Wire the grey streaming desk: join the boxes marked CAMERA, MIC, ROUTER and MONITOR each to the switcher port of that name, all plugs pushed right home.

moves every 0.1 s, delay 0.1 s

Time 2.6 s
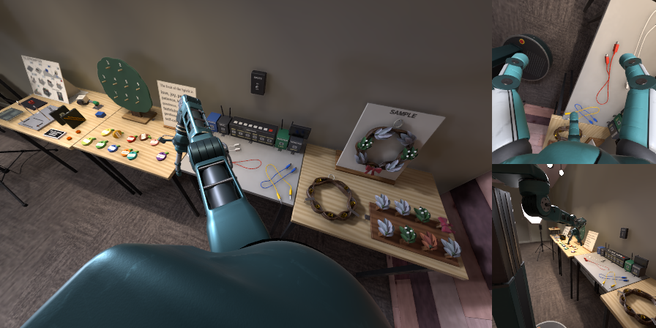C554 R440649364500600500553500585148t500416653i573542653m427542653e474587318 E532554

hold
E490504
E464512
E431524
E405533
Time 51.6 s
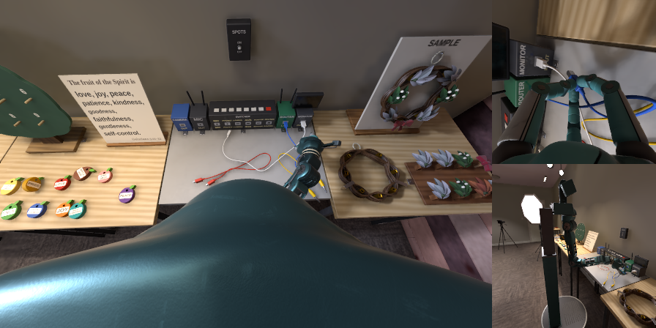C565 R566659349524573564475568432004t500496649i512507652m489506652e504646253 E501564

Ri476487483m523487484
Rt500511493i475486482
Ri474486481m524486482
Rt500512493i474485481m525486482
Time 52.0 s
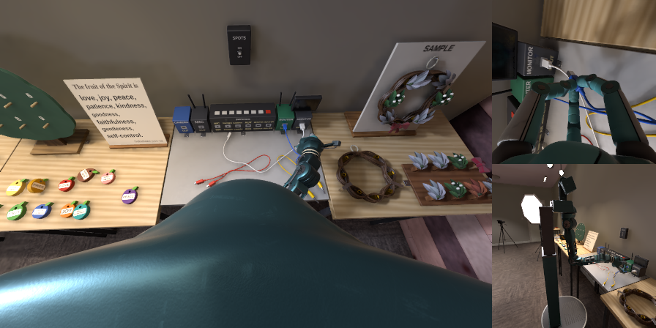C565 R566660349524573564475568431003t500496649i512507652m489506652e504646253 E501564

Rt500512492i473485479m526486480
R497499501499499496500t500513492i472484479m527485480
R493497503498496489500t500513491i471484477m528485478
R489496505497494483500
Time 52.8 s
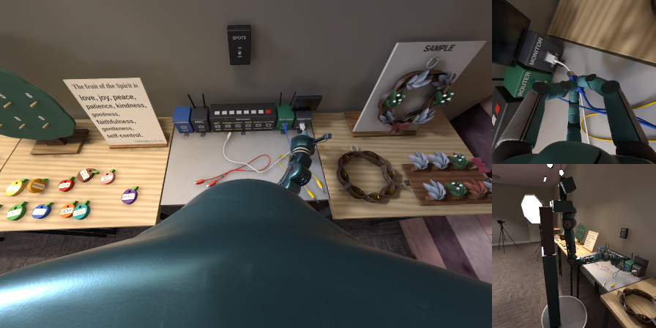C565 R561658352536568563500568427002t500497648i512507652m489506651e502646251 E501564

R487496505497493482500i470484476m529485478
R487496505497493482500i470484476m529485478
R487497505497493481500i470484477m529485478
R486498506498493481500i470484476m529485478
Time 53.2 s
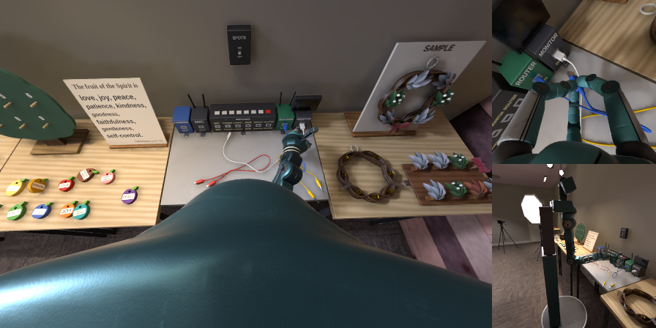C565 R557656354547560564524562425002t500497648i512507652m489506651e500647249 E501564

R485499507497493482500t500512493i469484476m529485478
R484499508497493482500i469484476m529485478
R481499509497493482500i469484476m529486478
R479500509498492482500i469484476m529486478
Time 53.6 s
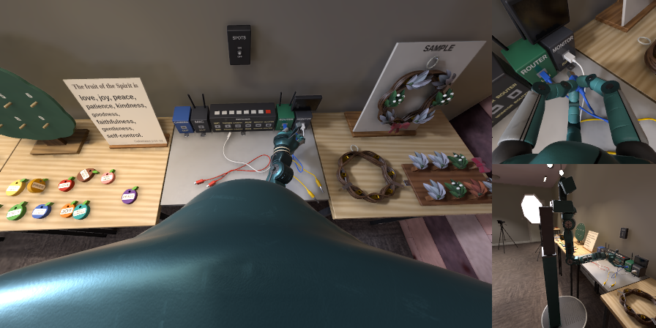C565 R551655357555549567546549426002t500498648i512507652m489506651e498647247 E501564

R478501510498492482500i469485476m530486478
R478503510498492482500i469485476m530486478
R478506511497493482500i469485476m530486478
R478510511497493482500i469485476m530486478
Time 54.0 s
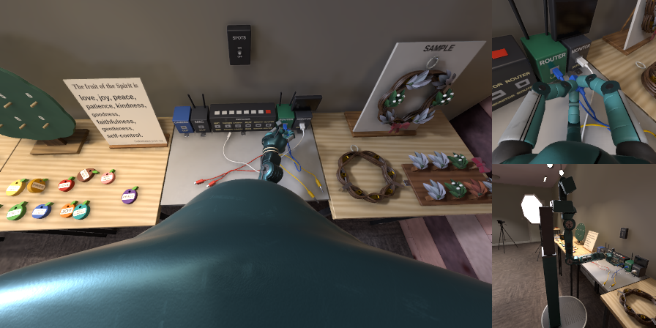C565 R542655361559536572565532431002t500498648i512507652m489506651e498647245 E501564

R478512512497493482500i469485475m530486477
R478515511496493482500i469485475m530486477
R478517511496493482500t500511493i469485475m530486477
R478518510496493482500i469485475m530486477
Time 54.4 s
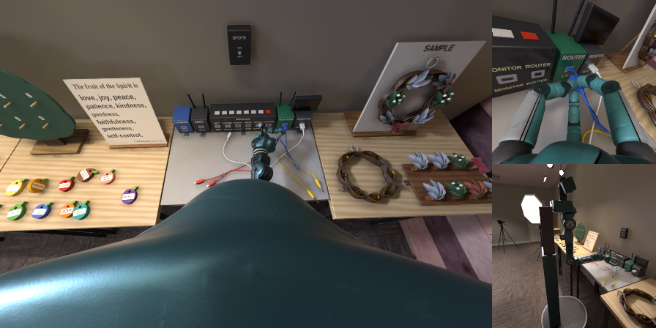C565 R533659366560525576577510436002t500498648i512507652m489506651e498647246 E501564

R478519510496493482500i468485475m530487477
R483515508497494486500i468485475m530487477
R491507505498497493500i468485475m530487477
Ri468485475m531487477
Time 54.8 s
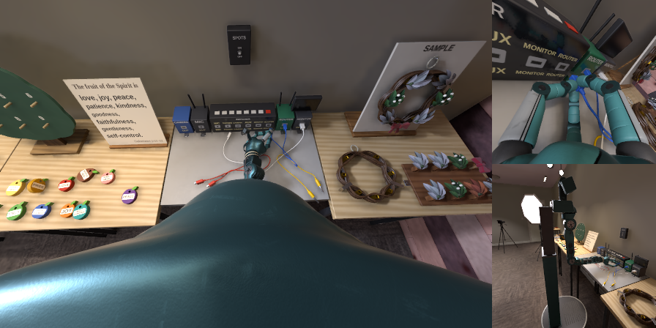C565 R525667370558514580582487444002t500498648i512507652m489506651e498647248 E501564

R500500500500500500500i468485475m531487477
R501500499i468486475m531487477
Ri468486475m531487477
Ri468486475m531487477
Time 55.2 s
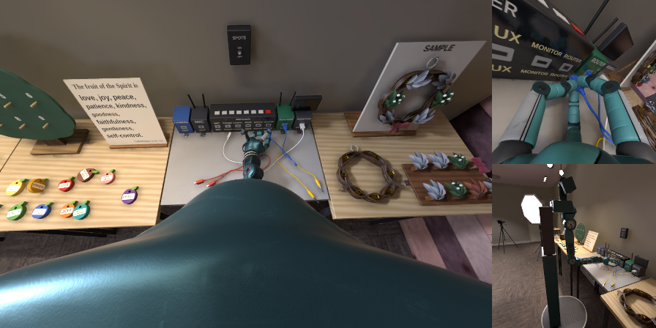C565 R524667370557514581582486444002t500498648i512507652m489506651e498647249 E501564

Ri468486475m531487477
R499500502501500501500t500510494i468486475m531487477
R498501506502500503500i468486475m531487477
R498502509502500503500i468486475m531487477
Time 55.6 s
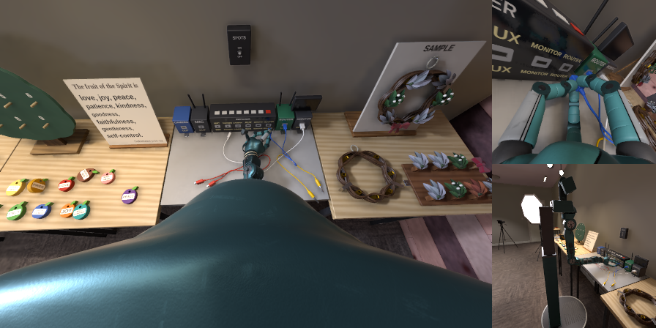C565 R524667371557513581582487444002t500497648i512507652m489506651e498647249 E501564

R499501509501500502500i467486474m531487476
R499500507i467486474m531487476
R499500506i467486474m531487476
R499500504i467486474m531487476
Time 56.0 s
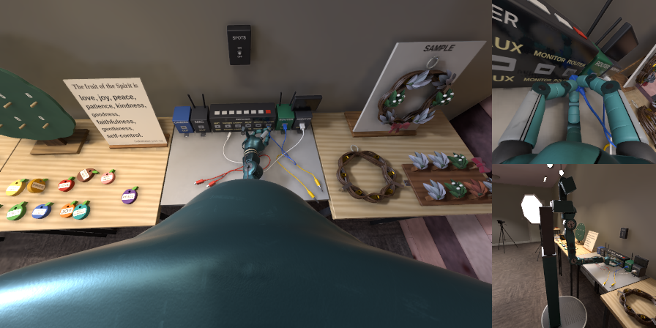C565 R523667374557514581582490444002t500497648i512507652m489506651e498646252 E501564

R500500503i467486474m531487476
Ri467486474m532487476
Rt500509495i467486474m532487476
Ri467486474m532487476
R500500503i467486474m532487476
R501500507i467486474m532487476
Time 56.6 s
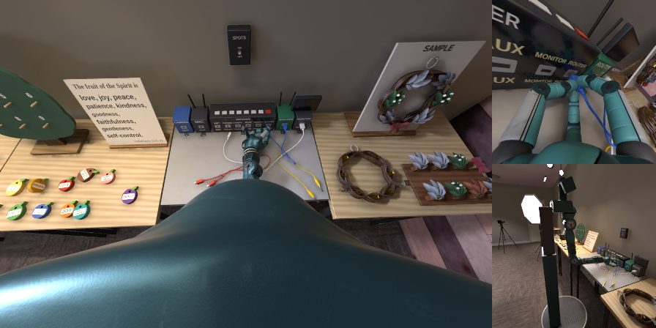C565 R523667375557514581582490444002t500497648i512507652m489506651e499646254 E501564

R501500509i467486474m532487476
R501499509i467486474m532487476
R501499511i467486473m532487475
R502499513t500508495i467486474m532487475
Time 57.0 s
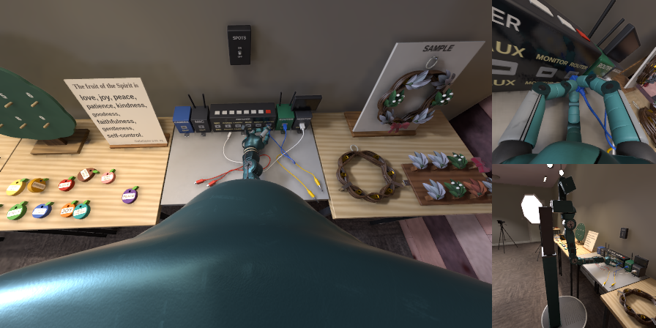C565 R523668377557514581582490444002t500498648i512507652m489506651e499646256 E501564

R502499513t500508496i468487476m532488476
Ri468487476m532488477
Rt500513491i472484479m528484479
hold
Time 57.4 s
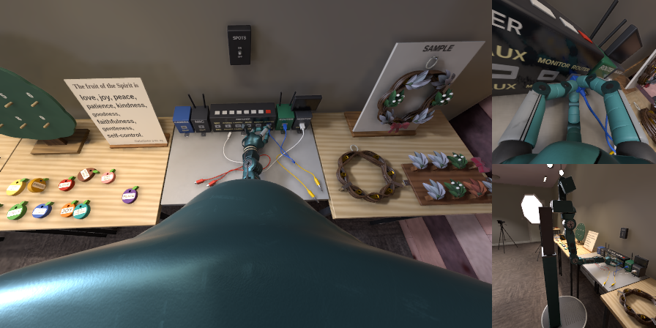C565 R523668378557514581582490444002t500498648i511507651m489506651e499646257 E501564

hold
R502497510
R502497511
hold
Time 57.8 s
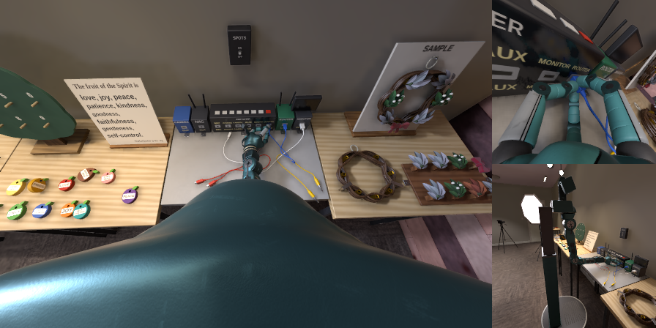C565 R523668378557514581582490444001t500500646i511507651m489506651e499646258 E501564

R503497510
hold
hold
R503497512
R504496514500500500500
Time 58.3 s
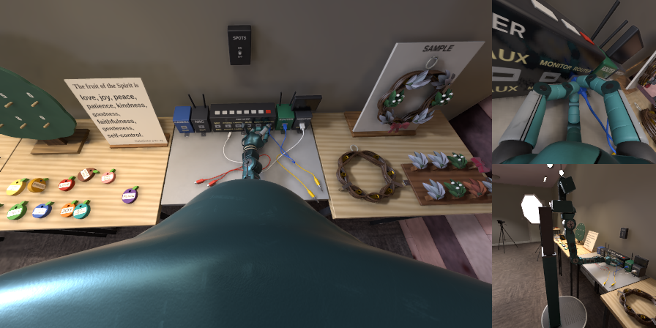C565 R523668379557514581582490444001t500501645i511507651m489506651e499646258 E501564

hold
Rt500508495
hold
hold
R503498505t500504498i485491491m515491491
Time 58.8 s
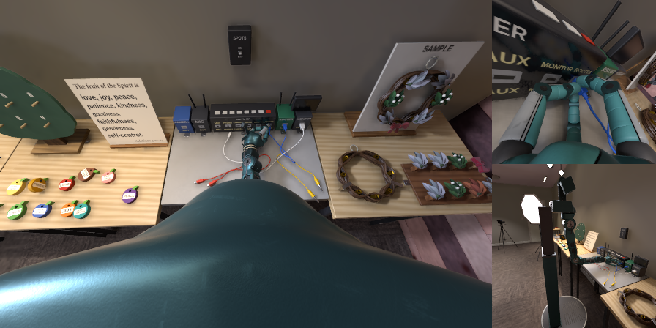C565 R523668380557514581582490444003t500503644i511507651m489506651e499646259 E501564

R501499499500500500500t500499500i499500500m501500500
R501500499i501500500m499500500
R501500499t500498500i501501500
R501499499t500498500i501501499m499501499
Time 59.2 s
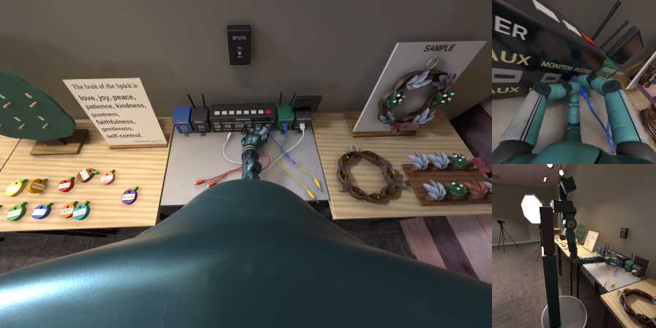C565 R522668378557514581582490444005t500502644i513508652m487507652e499646256 E501564

Rt500497500i502501499m498501499
R499498500t500488504i506503500m495503500
R497498500500500501500t500484506i505503501m494503500
R493497498499500508500t500484506i503502501m494503500
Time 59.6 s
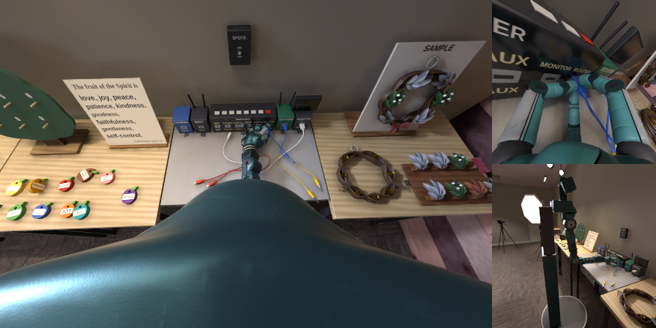C565 R522667378557515581582490444012t500494646i516509652m484509652e499646257 E501564

R490496495499500515500t500490504m498501500
R490495495499500519500t500492503m501500500
R492495496500500520500t500493503m502499501
R494494497500500521500t500494502
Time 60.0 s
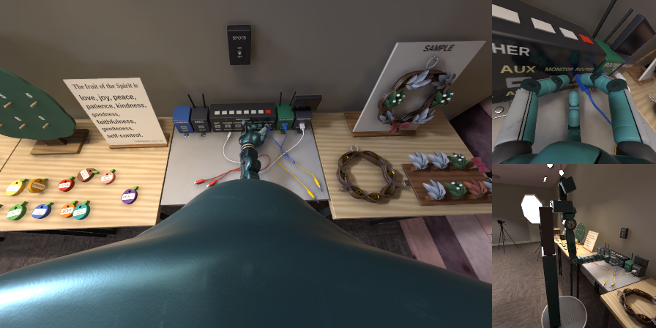C565 R519666377553527580582507444024t500482651i518511652m481511652e498646255 E501564

R495494496499500521500
R497493495499500520500
R498493493499500520500t500499501
R500492491500500520500t500502500
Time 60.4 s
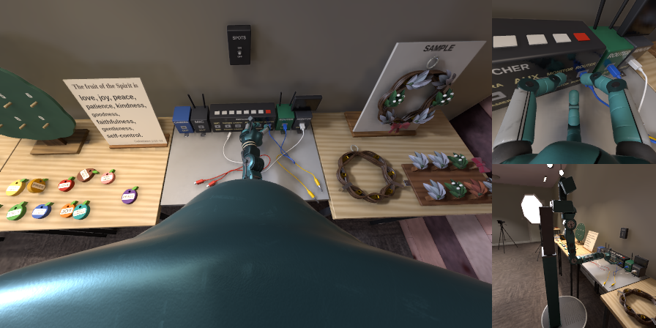C565 R517664374543542580577530443027t500477653i518511652m482510653e499646253 E501564

R501492490500500520500
R502492490499500520500t500502499
R502492492499501520500
R502492493499501520500
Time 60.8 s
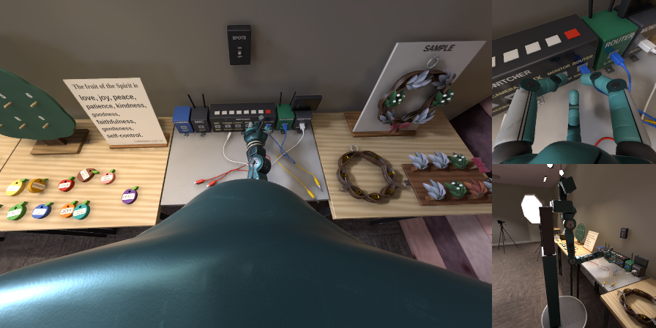C565 R517661370529553580565550443026t500479653i518511652m482510653e499646250 E501564

R502492494500500520500
R502492494500500520500
R502492494499500520500
R502491494499500520500
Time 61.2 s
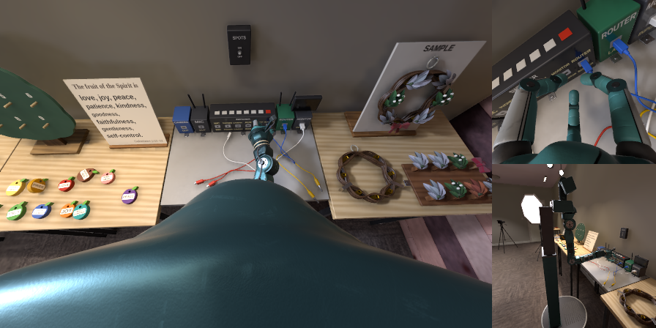C565 R517658368513559579548566443025t500479652i518511652m482510653e499646250 E501564

R502492494499500519500
R501495496500500512500
hold
hold
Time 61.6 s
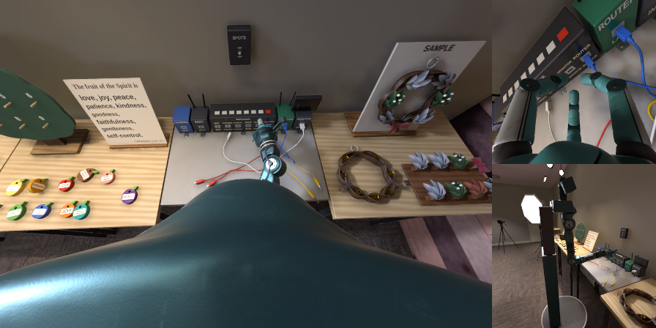C565 R517655366500561579533575442025t500479652i518511652m482510653e499646250 E501564

hold
R480508501504503504500t500495500i504502500m496502500
R460516501508507508500
R450519500508509510500m496502500
R452514500506510510500
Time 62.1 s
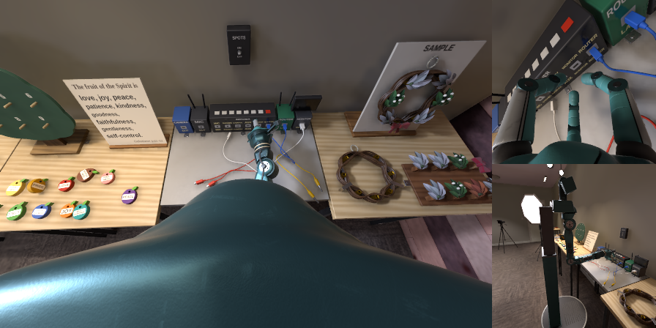C565 R509658366500557582526580445031t500475653i520512652m480512653e497647245 E501564

R464508501503508508500
R480506502500505505500
R489505502498502503500
R490505502497501502500
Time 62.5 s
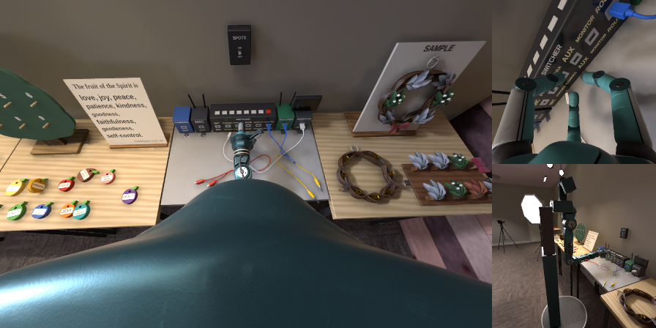C565 R494662367503553585511584447035t500474653i522513652m478513653e498647243 E501564

R489503502497502502500e500500505
R489501503498502502500
R488504502498502502500
R488501503498502502500
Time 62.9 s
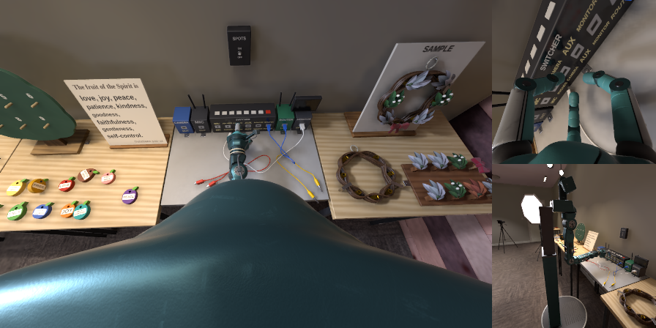C565 R490664368504556583507583444035t500474652i522513652m478513653e498647245 E501564

R489503502498502502500
R483507506496503503500
R471514512490505505500
R470515513489505505500
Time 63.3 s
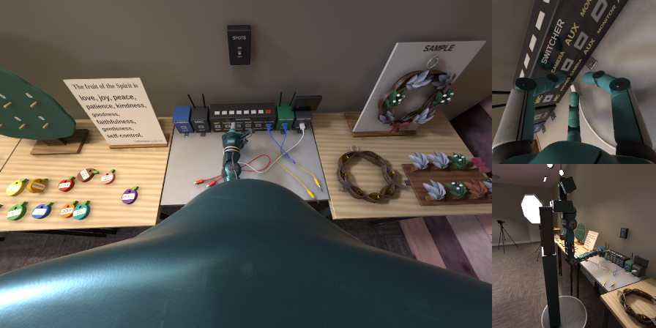C565 R485666369504559581502581441035t500474653i522513652m478513653e497647248 E501564

R482510507493503503500
hold
hold
R501499500
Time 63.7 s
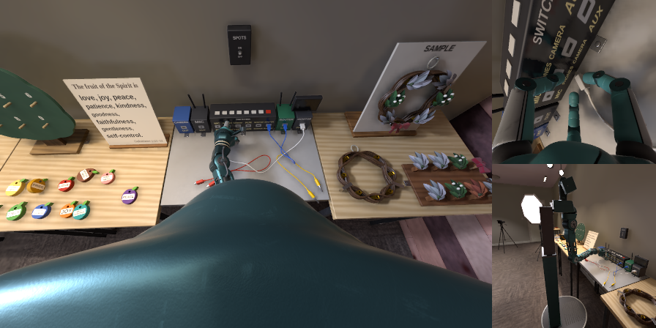C565 R477670372505567574496574433035t500474653i522513652m478513653e495646255 E501564

hold
R499500501
R499503500t500505500i496498500m505497500
R500508499500499500500
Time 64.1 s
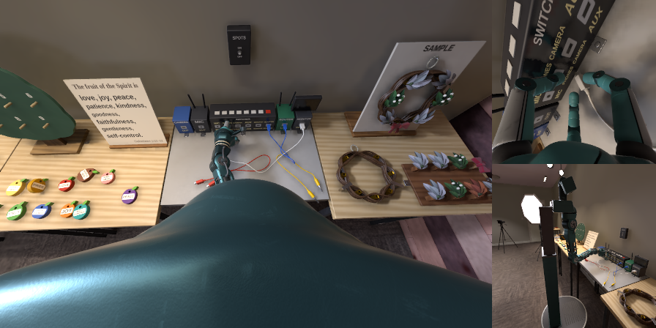C565 R477670372505567574496574433035t500474653i522513652m478513653e495646255 E501564

R500513499t500505500i496498500m505497500
R500513500t500505500i496498500m505497500
R500509500t500505500i496498500m505497500
R500504500t500505500i496498500m505497500
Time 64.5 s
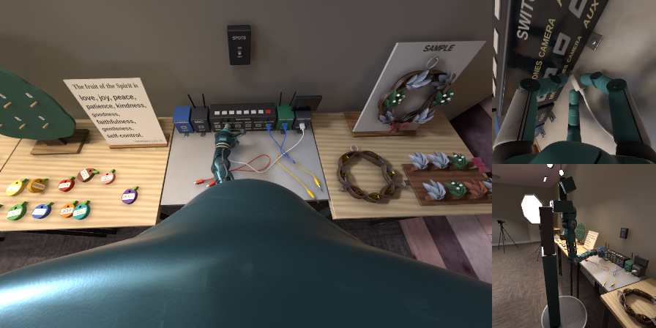C565 R477674372505567574496574433024t500480653i518510652m483510653e495646255 E501564

R500501500t500505500i496498500m505497499
Rt500505500i496498500m505497499
Rt500501500i499500500m502499500
Rt500509495i488493493m512493493
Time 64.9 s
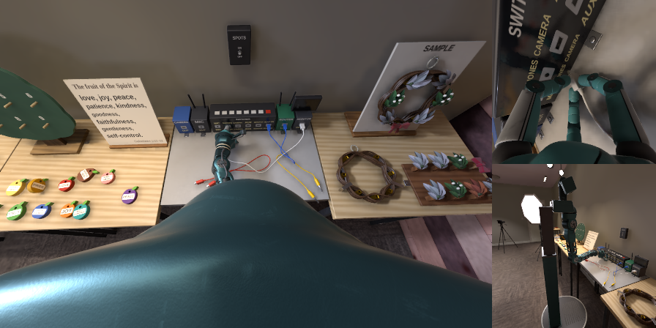C565 R477675372505567574496574433014t500485653i515509653m488507653e495646255 E501564

Rt500517489i477487484m522487484
Rt500523485i470483477m529483476
Rt500520488m528484478
Rt500517490
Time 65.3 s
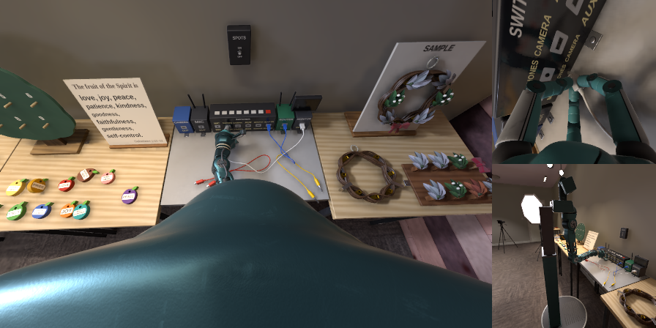C565 R477675372505567574496574433008t500489650i513508652m490506652e495646255 E501564

Rt500515491
Rm527485478
R500497500i470484477m527485478
R500488500i470484477m528486478
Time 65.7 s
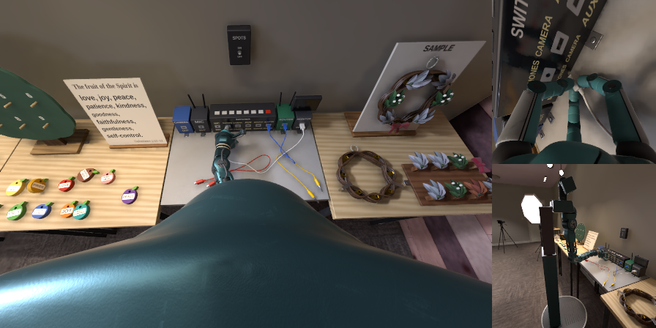C565 R477675372505567574496574433006t500491649i513508652m491505651e495646255 E501564

R500480500t500514492i470484477m528486478
R500478500i470484477m528486478
R500483500i470484477m528486478
R500491500i470484476m528486478
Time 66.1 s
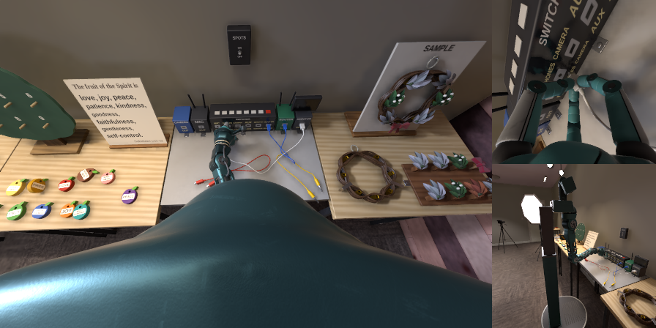C565 R477668372505567574496574433006t500492649i513508652m491505651e495646255 E501564

Ri470484476m528487478
Ri469484476m528487478
Ri469484476m529487478
R503498498502499496500i469484476m529487478
R509495494504498489500i469485476m529487478
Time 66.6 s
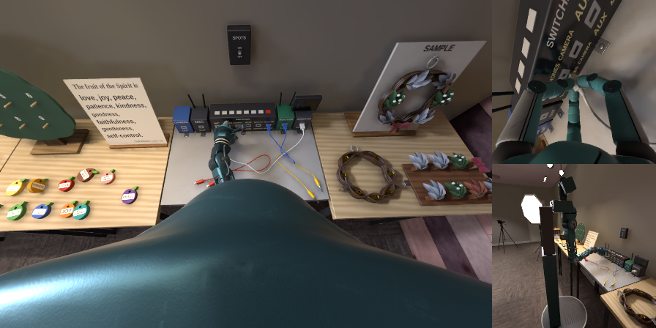C565 R477666372505567574496574433006t500492649i513508651m491505651e495646255 E501564

R514493491506497484500t500513493i469485476m529488478
R516493489506497482500i469485476m529488478
R517492490506497482500i469485476m529488478
R516492491506497482500i469485476m529488478
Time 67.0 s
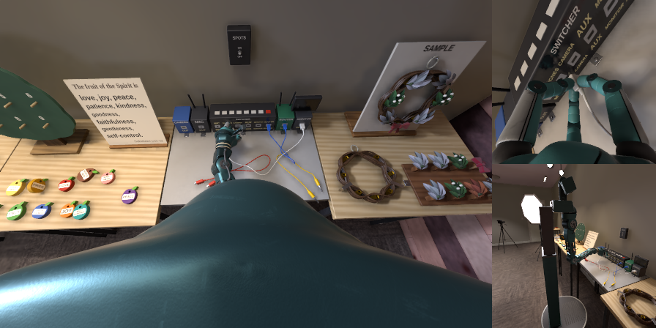C565 R482664369514560579513578438006t500492649i513508651m491505651e496646250 E501564

R516492492505497482500i468485476m530488478
R516492493505497482500i468485476m530489478
R516492495504497481500i468485475m530489478
R516492497504497481500i468485475m530489478
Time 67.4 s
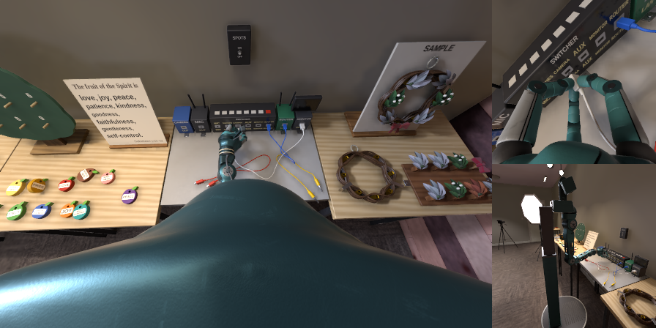C565 R489660366525549584536576445006t500492649i513507651m491505651e498647244 E501564

R515492498503498481500t501512493i468485475m530489478
R515494499502498481500i467485474m530489477
R515494500501497481500i467485474m530489477
R515495500501497481500i467485474m530489477
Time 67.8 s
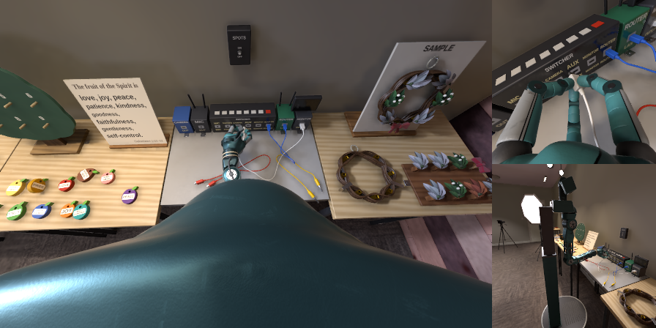C565 R495657365533539586555567449006t500492649i513507651m491505651e499646241 E501564

R514495501500498481500t501512494i467485474m530489478
R513498502499498481500i467485474m530489477
R513502504497499481500t501511494i467485473m531489477
R513506505495500482500i467485473m531489477
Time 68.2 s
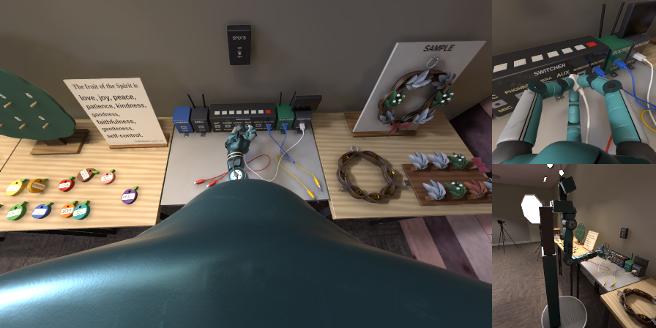C565 R501655365539527588574547452006t500492650i513507651m491505651e498646241 E501564

R512510505495500482500t501511494i467485474m531489477
R511513506494500482500t501511494i468486475m531490477
R510515507494500481500t501511494i467486475m531490477
R510516507494500481500t501511494i467485474m531490477
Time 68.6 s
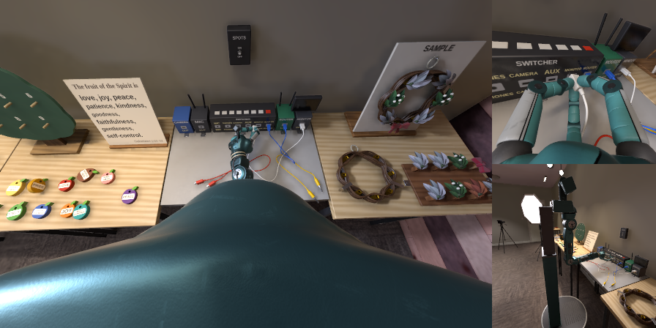C565 R506658367545522586584522450006t500492650i513507651m491505651e498647243 E501564

R510518506494500482500t501511494i467485474m531490477
R510518507493500482500t501510494i467486474m531490477
R508514506494500486500t500518489i472484480m527484479
R505507503
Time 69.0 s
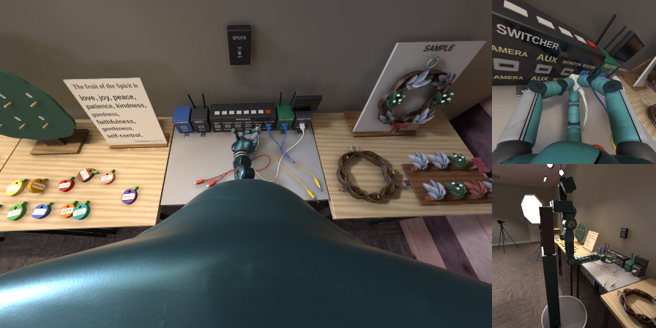C565 R511665370551517585586495449006t500491650i513507651m491505651e498647247 E501564

hold
R500500500500500500500
hold
hold
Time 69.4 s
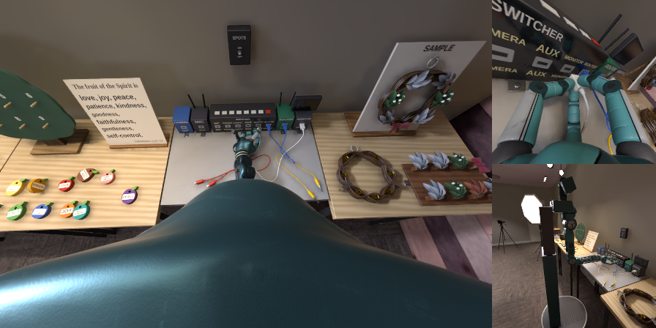C565 R512667371552516584586488450005t500493649i513508652m491505651e498647248 E501564

R498501504502500501500
R498503507503500501500
R498503508
R499502507501500500500
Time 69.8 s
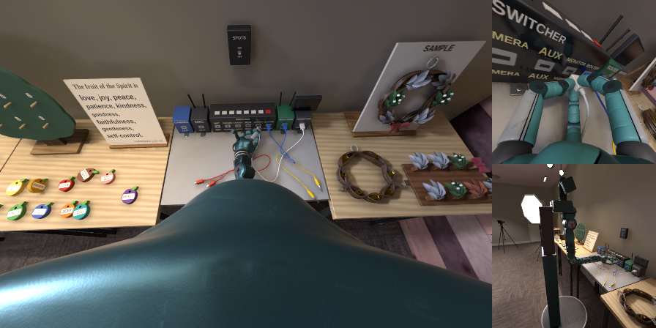C565 R511668372552515584586490449005t500493649i513508652m491505651e498647250 E501564

R499500507
R500500506
hold
hold
